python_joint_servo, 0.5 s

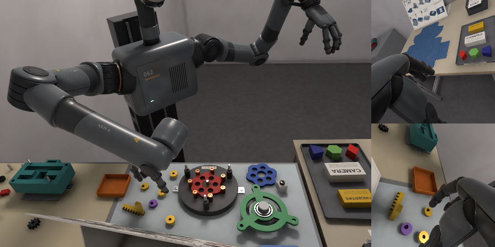R joints 108 71 -116 99 -56 101 17, 422 -236 105, 2 1 -100, -94 -34 -2, 55, tips 17 -9 123, 27 84 124, 6 40 65, -15 73 107. L joints -1 64 56 123 80 -113 11, 371 503 282, 0 0 -100, -100 0 0, 96, tips 17 13 122, 29 -106 123, 6 -107 125, -18 -107 121. Torso joints 589. Base. Camera 941 -355 663, -73 36 -58, 52 85 -12
right.servo_j([1.881, 1.236, -2.018, 1.727, -0.985, 1.759, 0.291])
right.gripper.move(0.055)
right.move_thumb(0.017, -0.009, 0.123)
right.move_index(0.027, 0.084, 0.124)
right.move_middle(0.006, 0.040, 0.065)
right.move_ring(-0.015, 0.073, 0.107)
left.servo_j([-0.019, 1.111, 0.978, 2.150, 1.399, -1.974, 0.197])
left.gripper.move(0.096)
left.move_thumb(0.017, 0.013, 0.122)
left.move_index(0.029, -0.106, 0.123)
left.move_middle(0.006, -0.107, 0.125)
left.move_ring(-0.018, -0.107, 0.121)
torso.move(0.589)
base.move(0.000, 0.000, 0.000)

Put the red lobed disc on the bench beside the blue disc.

right.servo_j([1.930, 0.853, -1.937, 1.569, -1.049, 1.795, 0.109])
right.gripper.move(0.060)
right.move_index(0.027, 0.095, 0.125)
right.move_ring(-0.015, 0.081, 0.114)
left.servo_j([-0.017, 1.114, 0.980, 2.150, 1.402, -1.977, 0.199])
torso.move(0.588)
